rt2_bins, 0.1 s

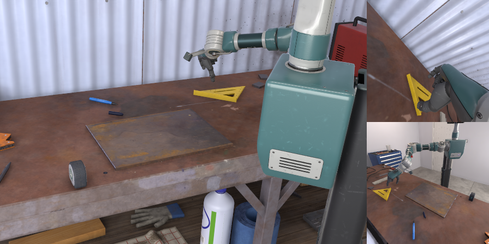R 441 -701 131, -12 -37 -92, 65 -73 21, 48, tips 15 4 124, 15 90 125, 6 43 74, -9 40 66, -21 39 60. Camera 2 929 737, 28 -86 -44, -94 -33 6

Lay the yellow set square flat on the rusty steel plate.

0 124 110 125 128 139 129 129 128 128 128 128 128 128 128 128 128 128 128 128 128 128 128
